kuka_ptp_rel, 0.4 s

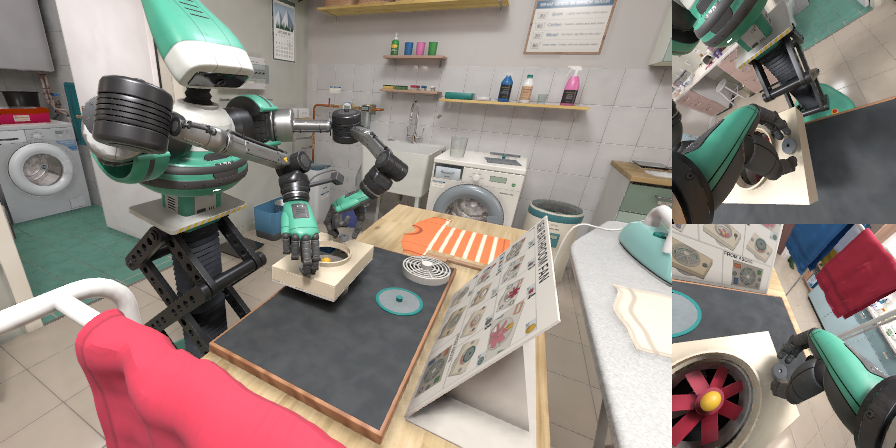R joints 116 28 -114 116 70 -94 133, 459 -94 138, -1 0 -100, 70 -71 0, 36, tips 15 21 124, 24 72 126, 6 72 125, -10 40 66, -22 39 59. L joints 103 29 -104 79 130 -95 -115, 453 102 138, 0 1 -100, 95 31 0, 35, tips 15 -22 124, 24 -72 126, 7 -72 125, -10 -40 65, -22 -39 59. Torso joints 235. Base. Camera 813 -636 498, -43 82 -38, 87 48 5

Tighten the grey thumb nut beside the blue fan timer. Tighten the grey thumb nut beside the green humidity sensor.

R: PTP_REL {A1 5.19, A2 18.21, A3 -5.21, A4 10.66, A5 -12.10, A6 30.28, A7 -45.78}
R: GRIP(36.1)
L: PTP_REL {A1 3.92, A2 17.18, A3 -2.25, A4 18.49, A5 -1.16, A6 29.70, A7 41.45}
L: GRIP(35.1)
SET_torso({t1 -1.4})
